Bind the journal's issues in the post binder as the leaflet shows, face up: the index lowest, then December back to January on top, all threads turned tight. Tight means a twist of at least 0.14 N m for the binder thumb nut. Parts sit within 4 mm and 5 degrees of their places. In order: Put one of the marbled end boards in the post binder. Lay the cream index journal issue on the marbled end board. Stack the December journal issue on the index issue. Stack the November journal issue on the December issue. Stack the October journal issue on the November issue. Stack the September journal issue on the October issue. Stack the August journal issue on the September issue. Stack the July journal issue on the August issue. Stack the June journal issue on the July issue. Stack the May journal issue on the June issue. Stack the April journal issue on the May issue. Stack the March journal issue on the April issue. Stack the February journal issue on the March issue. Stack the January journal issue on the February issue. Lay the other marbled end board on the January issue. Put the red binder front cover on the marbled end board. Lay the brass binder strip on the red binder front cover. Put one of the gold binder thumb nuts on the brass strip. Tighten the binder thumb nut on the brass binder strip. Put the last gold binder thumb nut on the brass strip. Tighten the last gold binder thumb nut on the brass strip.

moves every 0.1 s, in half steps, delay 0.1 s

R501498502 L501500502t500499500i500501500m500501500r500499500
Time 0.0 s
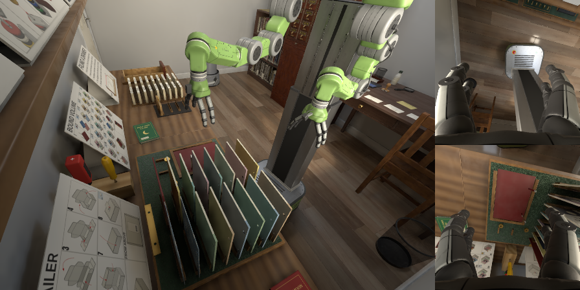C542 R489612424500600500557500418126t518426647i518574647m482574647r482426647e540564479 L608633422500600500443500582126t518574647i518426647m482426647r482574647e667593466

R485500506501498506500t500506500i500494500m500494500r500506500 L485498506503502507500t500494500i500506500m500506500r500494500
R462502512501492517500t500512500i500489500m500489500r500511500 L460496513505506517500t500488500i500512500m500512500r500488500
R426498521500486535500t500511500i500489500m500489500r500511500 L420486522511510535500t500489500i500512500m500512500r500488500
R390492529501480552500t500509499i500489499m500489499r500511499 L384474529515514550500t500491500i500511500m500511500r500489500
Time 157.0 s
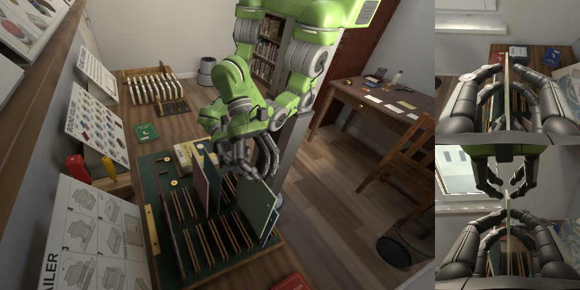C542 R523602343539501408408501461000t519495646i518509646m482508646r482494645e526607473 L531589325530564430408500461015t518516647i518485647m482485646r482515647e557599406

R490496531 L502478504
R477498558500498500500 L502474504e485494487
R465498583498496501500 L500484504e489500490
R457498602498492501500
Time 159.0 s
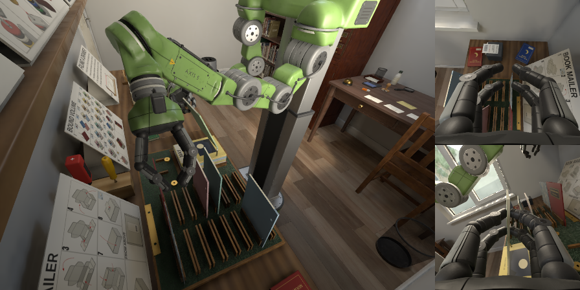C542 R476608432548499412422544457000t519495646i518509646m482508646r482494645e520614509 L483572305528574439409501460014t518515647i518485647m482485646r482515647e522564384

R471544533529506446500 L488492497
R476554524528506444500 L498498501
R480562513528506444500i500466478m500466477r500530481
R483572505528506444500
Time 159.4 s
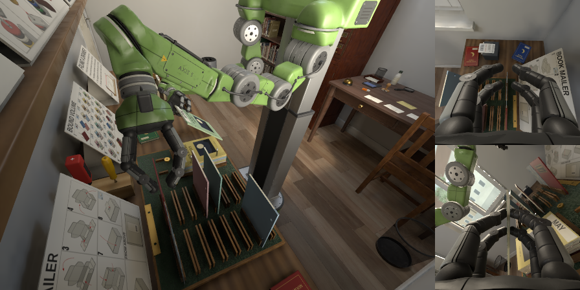C542 R470619438544499410446579472000t519495646i518509646m482508646r482494645e518613511 L480571304526574438408500461014t518515647i518485647m482485646r482515647e519560382

R484578498526504445500
R488580497525504447500
R489574496525504452500
R492562497521504458500
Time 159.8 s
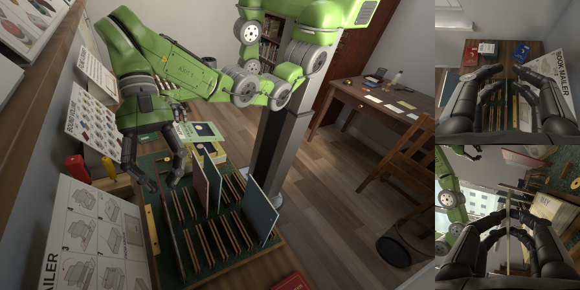C542 R466635437541499409481598490000t519494646i518509646m482508645r482494645e514615510 L480571304526574438408500461014t518515647i518485647m482485646r482515647e519561382

R494544496515504469500
R499526498510504483500
R500510500
Re488486497
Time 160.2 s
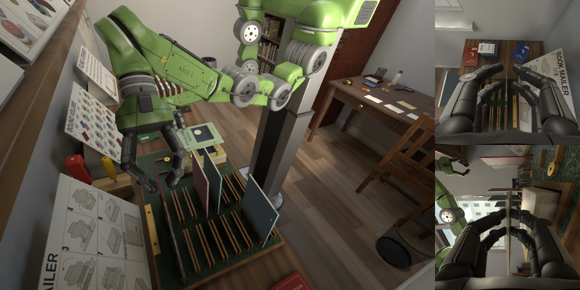C542 R465644436539500408500600500000t519494646i518509646m482508645r482494646e511616510 L480571304526574438408500461014t518515647i518485647m482485646r482515647e519561382

hold
hold
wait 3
R504498500
hold
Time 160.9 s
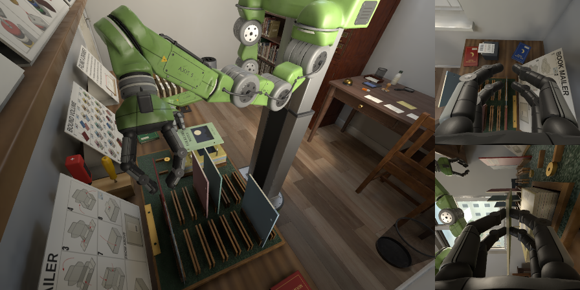C542 R465644436539500408499600500000t519494646i518509646m482508645r482494646e511615510 L480571304526574438408500461014t518515647i518485647m482485646r482515647e519561382

hold
hold
R505490491495498498500
R508486479491496500500
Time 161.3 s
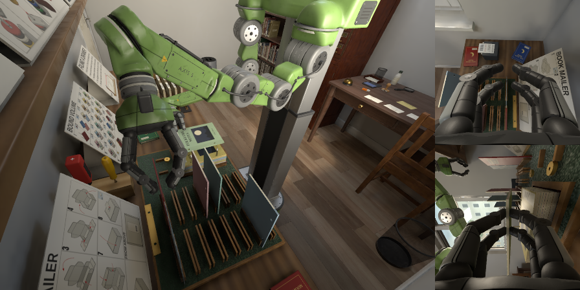C542 R465644436539500408499600500000t519494646i518509646m482508645r482494646e511615510 L480571304526574438408500461014t518515647i518485647m482485646r482515647e519561382

R515494465
R519506459
R517512469
R510512487
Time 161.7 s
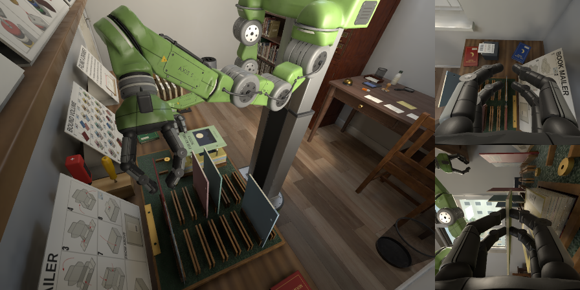C542 R468643428541497409500600496000t519494646i518509645m482508645r482493646e511615507 L480571304526574438408500461014t518515647i518485647m482485646r482515647e519561382

R504514498
R501514502504500500500
R501512502511500504500
R502508499517500508500
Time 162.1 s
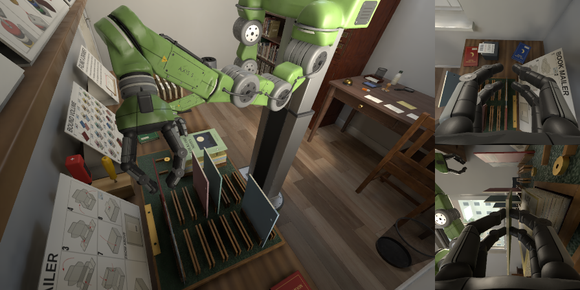C542 R468647427541499409499600499000t519494646i518509645m482508645r482493646e510616506 L480571304526574438408500461014t518515647i518485647m482485646r482515647e519561382

R504506498519500509500t500525485i500467480m500467479r500531480
R504502498516500506500
R504500500508500503500
hold
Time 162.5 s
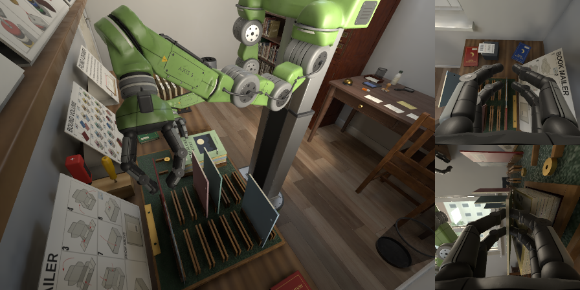C542 R469648427540512409494599510000t519494646i518509646m482508645r482494646e512615507 L480571304526574438408500461014t518515647i518485647m482485646r482515647e519561382

R501500502
hold
Rt500519489i500474486m500474485r500524486
Rt500507497i500491496m500490496r500509496
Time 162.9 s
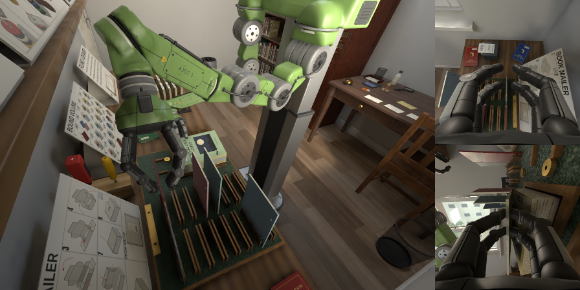C542 R468649427540512409493599511000t519494646i518509646m482508645r482493646e513615507 L480571304526574438408500461014t518515647i518485647m482485646r482515647e519561382

Rt500499500i500501500m500501500r500499500
Rt500499500r500499500
Rt500499500i500501500m500502500r500499500
Rt500498500i500502500m500502500r500499500
Rt500494500i500505500m500505500r500495500
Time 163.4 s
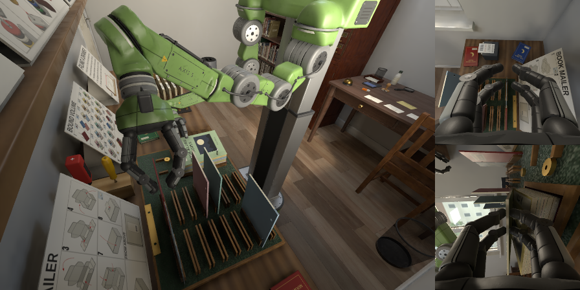C542 R469649427540512409493599511003t519492647i518511646m482510646r482491646e513615507 L480571304526574438408500461014t518515647i518485647m482485646r482515647e519561382

Rt500494499i500506500m500506500r500495500
Ri500507500m500507500
Rt500498500i500506501m500507501
R503500501i500506501m500507501
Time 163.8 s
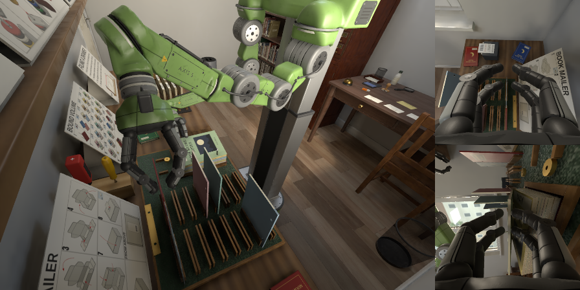C542 R468648427540512409493599510013t519486646i518515646m482514645r482487646e513615507 L480571304526574438408500461014t518515647i518485647m482485646r482515647e519561382

R503498501r500499500
R503496501m500505502
R503494501500500500500i500502501
R501494506i500501501m500502501
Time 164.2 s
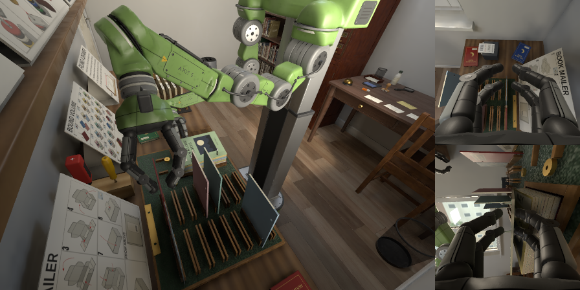C542 R468648427540512409493599511019t519485647i518520646m482519646r482485646e513615507 L480571304526574438408500461014t518515647i518485647m482485646r482515647e519561382

R496496517i500499500m500500501
R490496526i500498500m500498500
R488496532i500496499m500496499
R487494534
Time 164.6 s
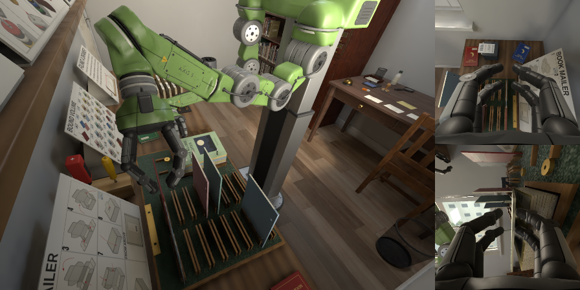C542 R467648430540513409494599511020t519485647i518521647m482521648r482485646e512614508 L480571304526574438408500461014t518515647i518485647m482485646r482515647e519561382

R491478528497500503500i500496499m500497499
R495458518492500508500i500496500m500497500
R500450504478498520500m500497500
R503452492467498534500
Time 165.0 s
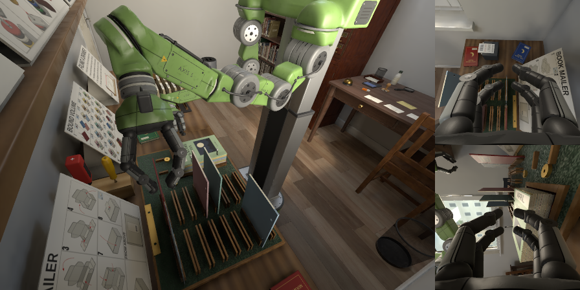C542 R465643435540512409491599509016t519485647i518517646m482517647r482485646e512613509 L480571304526574438408500461014t518515647i518485647m482485646r482515647e519561382

R507458475463498545500
R511462460463498551500
R517466449468500556500
R521470443473500558500
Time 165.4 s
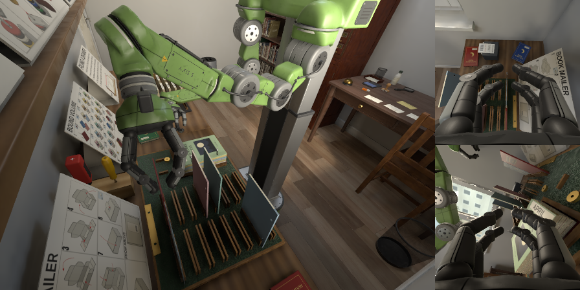C542 R466634430540501408462591485014t519485647i518515647m482515647r482485646e513614508 L480571304526574438408500461014t518515647i518485647m482485646r482515647e519561382

R523474438474500560500
R524474430474500560500
R530484419473500558500
R533490407473500558500
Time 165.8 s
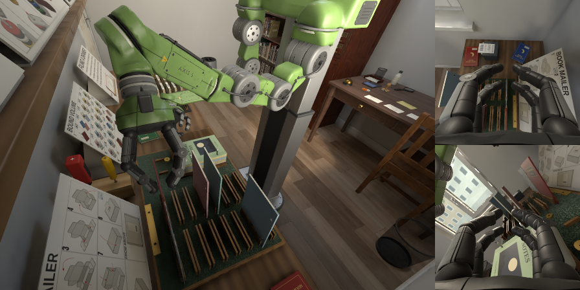C542 R470628417540500408428562469014t519485647i518515647m482515647r482485646e515616505 L480571304526574438408500461014t518515647i518485647m482485646r482515647e519561382

R538500394476502559500
R544504387477502556500
R544508396478502549500
R537506410482502539500
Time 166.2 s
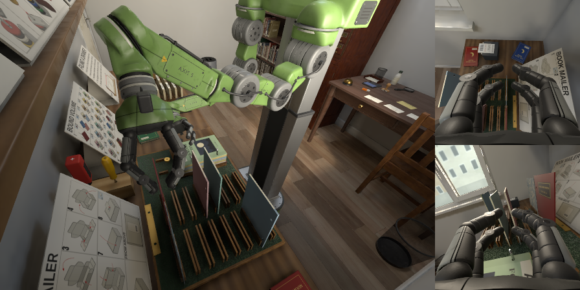C542 R478628395540500408410522461014t519485647i518515647m482515647r482485646e515618497 L480571304526574438408500461014t518515647i518485647m482485646r482515647e519561382

R529504428491502524500
R525500443497502512500
R522498455
R518500466
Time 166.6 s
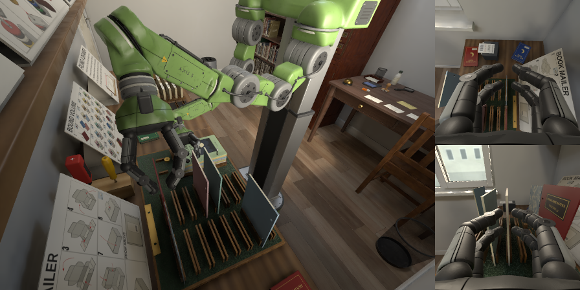C542 R484629378539500408408500461014t519485647i518515647m482515647r482485646e514617489 L480571304526574438408500461014t518515647i518485647m482485646r482515647e519561382

R512500482500500500500
R505498496
hold
hold
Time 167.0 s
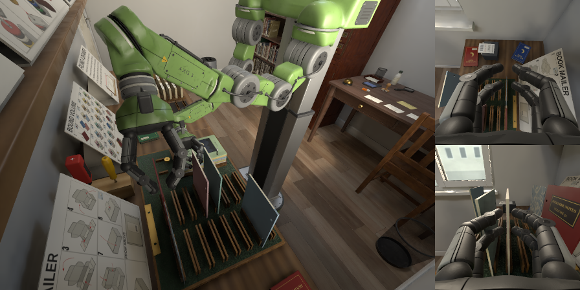C542 R487629373539500408408500461014t519485647i518515647m482515647r482485646e514616487 L480571304526574438408500461014t518515647i518485647m482485646r482515647e519561382

hold
hold
R500500504
hold
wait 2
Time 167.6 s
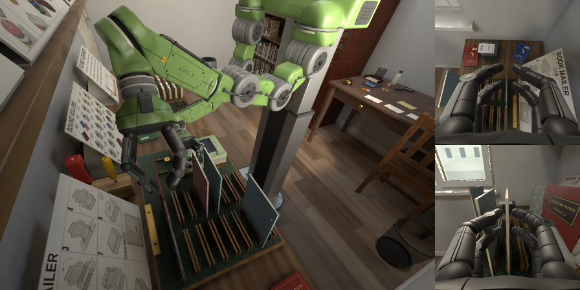C542 R486629373539500408408500461014t519485647i518515647m482515647r482485646e514616487 L480571304526574438408500461014t518515647i518485647m482485646r482515647e519561382

Rt500505500i500495500m500495500r500505500
hold
Rt500505500i500494500m500495500
Rt500505500i500494500m500495500r500505500
Rt500505500i500494500m500495500r500505500
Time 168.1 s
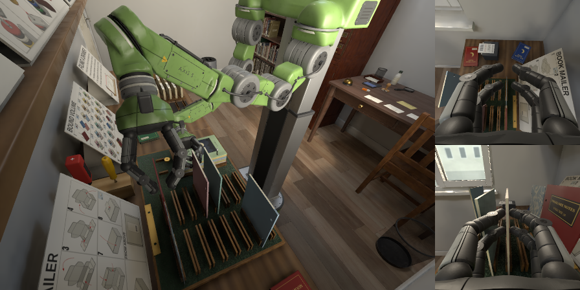C542 R486629373539500408408500461004t519490647i518510647m482510647r482490646e514616487 L480571304526574438408500461014t518515647i518485647m482485646r482515647e519561382

Rt500501500i500499500m500494500r500505500
Rt500506497i500490495m500491496r500508496
Rt500516491i500477487m500478487r500521488
Rt500524485i500466477m500467477r500532478
Rt500525484i500465476m500466476r500534477
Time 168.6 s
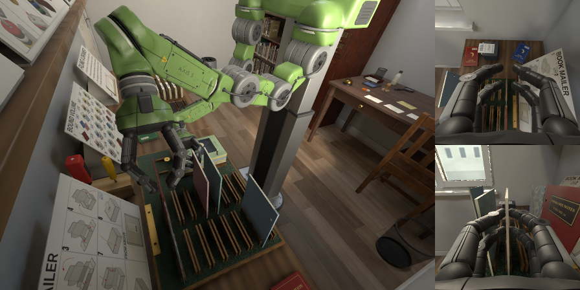C542 R486629373539500408408500461000t519492647i518508647m482508647r482492647e514616487 L480571304526574438408500461014t518515647i518485647m482485646r482515647e519561382

Rt500524485
hold
Rm500467478
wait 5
R501486506
R498464514
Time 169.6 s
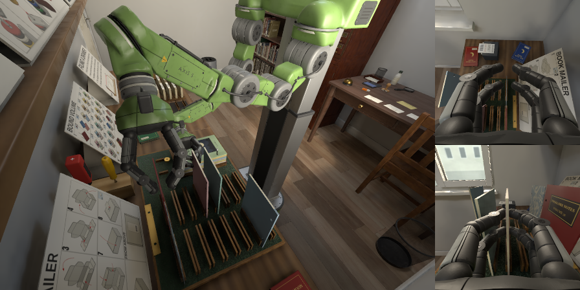C542 R486629373539500408408500461000t519493646i518507646m482507646r482493646e514616487 L480571304526574438408500461014t518515647i518485647m482485646r482515647e519561382

R489442533
R477426558
R465428585
R458444604
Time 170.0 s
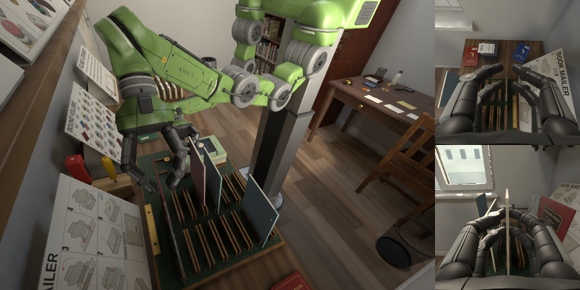C542 R483617381539501408408500461000t519493646i518507646m482507646r482493646e515616491 L480571304526574438408500461014t518515647i518485647m482485646r482515647e519561382

R453466617
R449484623
R447494624
R447496624
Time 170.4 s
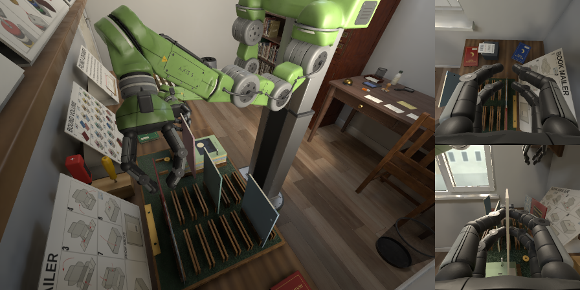C542 R473611406539501408408500461000t519493646i518507646m482507646r482493646e516616501 L480571304526574438408500461014t518515647i518485647m482485646r482515647e519561382

R449500623500498496500
R453502617503498488500
R466506591510498474500
R486514552517500455500
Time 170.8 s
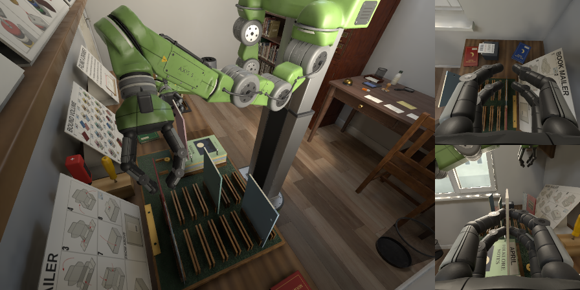C542 R462611430539500408408506461000t519493646i518507646m482507646r482493646e513615508 L480571304526574438408500461014t518515647i518485647m482485646r482515647e519561382

R499522522523500442500
R505526511525498439500
R507526510525498439500
R507532510525500439500
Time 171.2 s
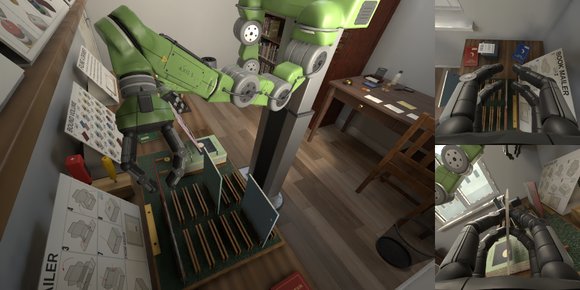C542 R462616435539500408419548465000t519493646i518507646m482507646r482493646e512615510 L480571304526574438408500461014t518515647i518485647m482485646r482515647e519561382

R508542508526500440500
R508550508526500440500
R509558505525500439500
R508566503525500439500
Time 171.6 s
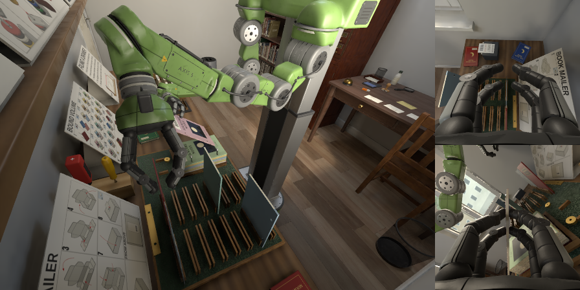C542 R463625436539500408449583478000t519493646i518507646m482507646r482493646e513615510 L480571304526574438408500461014t518515647i518485647m482485646r482515647e519561382

R510568502524500441500
R510564502524500446500
R508552503521500454500
R505536502514500468500
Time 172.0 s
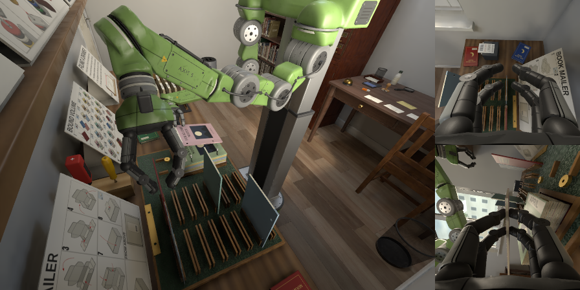C542 R464641436539500408492600496000t519493646i518507646m482507646r482493646e511616510 L480571304526574438408500461014t518515647i518485647m482485646r482515647e519561382

R503520503510500483500
R503508501
R503500501
hold
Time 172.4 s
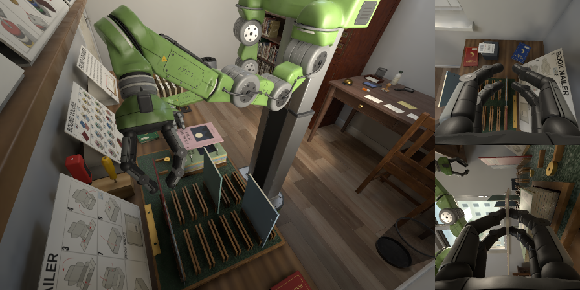C542 R465644436539501408500600500000t519493646i518507646m482507646r482493646e511616510 L480571304526574438408500461014t518515647i518485647m482485646r482515647e519561382

R503498501499500498500
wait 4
R503498501
hold
hold
Rt500523486i500466478m500466477
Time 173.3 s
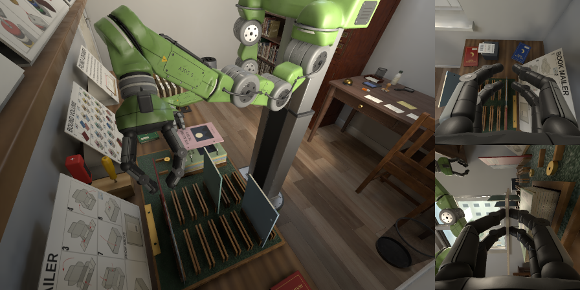C542 R465644436539500408500600500000t519493646i518507646m482507646r482493646e511616510 L480571304526574438408500461014t518515647i518485647m482485646r482515647e519561382

hold
R504498498
R510498483
R516496467501498502500
R519498459
R519500463503498501500
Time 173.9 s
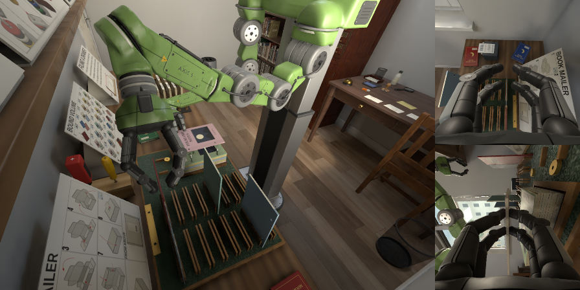C542 R466644433540501408500600501000t519493646i518507646m482507646r482493646e512616509 L480571304526574438408500461014t518515647i518485647m482485646r482515647e519561382

R513506479
R504510494
R502512499503500501500
R503510501505500502500
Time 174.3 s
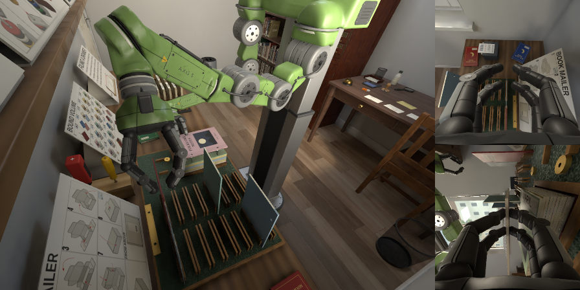C542 R469645427541502409499600502000t519493646i518507646m482507646r482493646e512616507 L480571304526574438408500461014t518515647i518485647m482485646r482515647e519561382

R503506501511500506500
R502502499517502508500
R502500499517502508500
R502498499514500507500
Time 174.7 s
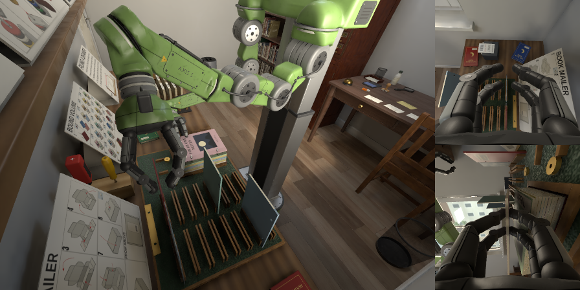C542 R469647427540511409495599510000t519493646i518507646m482507646r482493646e513616507 L480571304526574438408500461014t518515647i518485647m482485646r482515647e519561382

R503498501
hold
hold
hold
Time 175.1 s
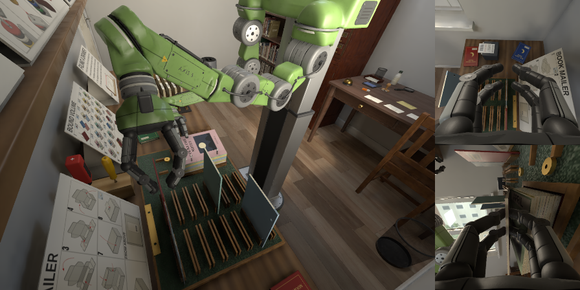C542 R469648427540518410492598516000t519493646i518507646m482507646r482493646e515615507 L480571304526574438408500461014t518515647i518485647m482485646r482515647e519561382

R501498502500500500500t500518490i500473485m500473484r500526485
Rt500506497i500490496m500490496r500509496
R503498501t500499500i500501500m500501500r500499500
R503498501t500499500m500501500r500499500
Rt500499500i500502500m500502500r500499500
Rt500498500i500502500m500502500r500499500
Rt500495500i500505500m500505500r500496500
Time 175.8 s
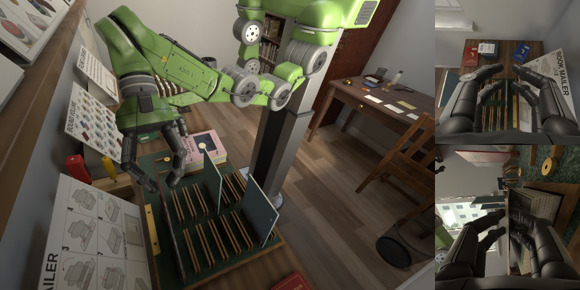C542 R469647427540518410492598516003t519490646i518510647m482510647r482490646e515615507 L480571304526574438408500461014t518515647i518485647m482485646r482515647e519561382

Ri500505500m500505500r500495500
Ri500505500r500496500
Ri500504500
hold
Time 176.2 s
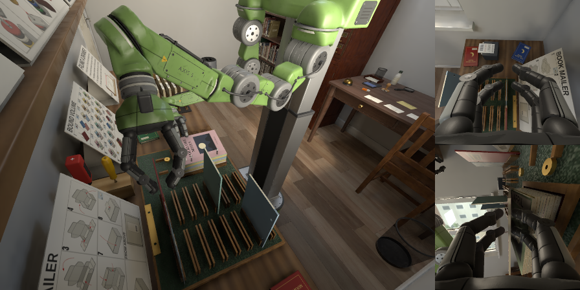C542 R469647427540518410492598516012t519486647i518514647m482514647r482486646e515615507 L480571304526574438408500461014t518515647i518485647m482485646r482515647e519561382

R503498501i500503500
R503496501m500502500
R502494504
R499492507m500501500
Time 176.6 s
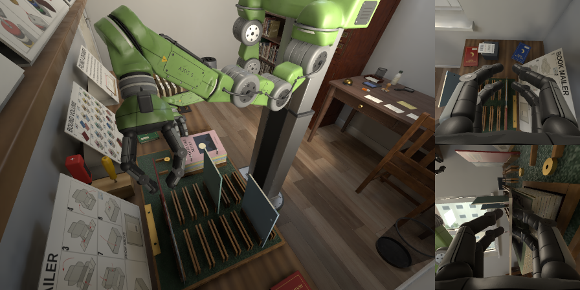C542 R469647427540518410492598516015t519486646i518516646m482516647r482486646e515615507 L480571304526574438408500461014t518515647i518485647m482485646r482515647e519561382

R494494516
R490496526i500498500m500499500
R489498533m500498500
R489494535
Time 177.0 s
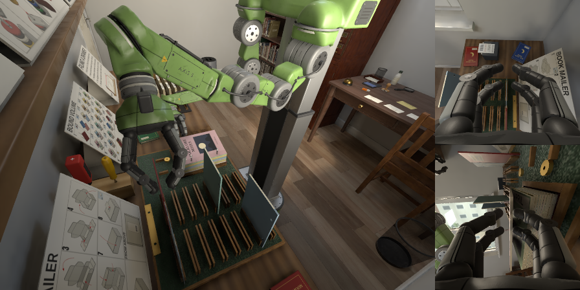C542 R467646430540518410492598516016t519486646i518517646m482517647r482486646e514615508 L480571304526574438408500461014t518515647i518485647m482485646r482515647e519561382

R492478527496500502500i500498500
R498460521490498507500
R511452510476498519500
R525454502463498530500
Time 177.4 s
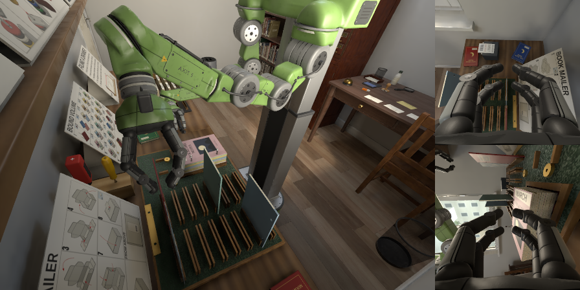C542 R466641435540515409488599511014t519486646i518515647m482515647r482486646e514614510 L480571304526574438408500461014t518515647i518485647m482485646r482515647e519561382

R540460491457498541500
R550464480458496549500
R560470472465496555500
R564472463470498557500
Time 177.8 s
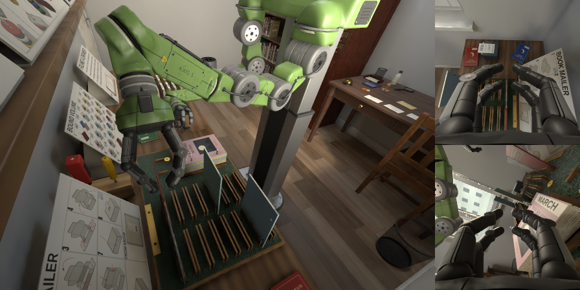C542 R474632432539501408458589483013t519486646i518515646m482515647r482486646e522616511 L480571304526574438408500461014t518515647i518485647m482485646r482515647e519561382

R570476456471500559500
R573480453472500560500
R575484443474500560500
R580490428474500560500
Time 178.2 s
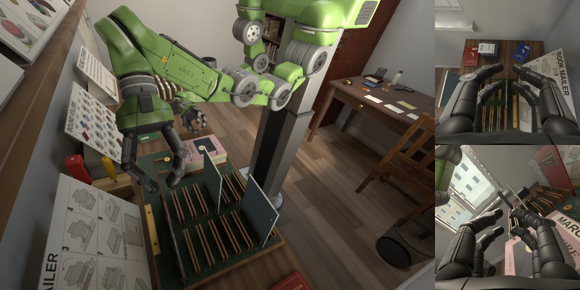C542 R489628423539500408425559468013t519486646i518515646m482515647r482486646e533619512 L480571304526574438408500461014t518515647i518485647m482485646r482515647e519561382

R583498415474500560500
R585502406475500557500
R582504398478500549500
R576504394483500540500
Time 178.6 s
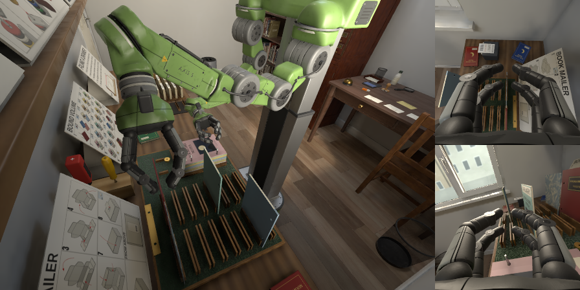C542 R506627404539500408409517461013t519486646i518515647m482515647r482486646e538621514 L480571304526574438408500461014t518515647i518485647m482485646r482515647e519561382

R566504388489500525500
R560504384494500511500
R554504380
R552502381
